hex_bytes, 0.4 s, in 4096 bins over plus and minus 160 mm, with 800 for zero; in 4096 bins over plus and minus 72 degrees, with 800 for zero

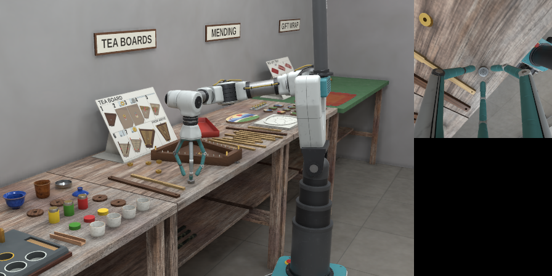R -60 653 1865, 0 100 0, 90 0 -43, 44, tips 0 -29 199, 25 14 199, -25 14 200. Base. Camera 687, 0 26 97, 100 -1 0

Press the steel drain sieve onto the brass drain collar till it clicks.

7F58088C5800800800BEB800800800800800800800800800800800800
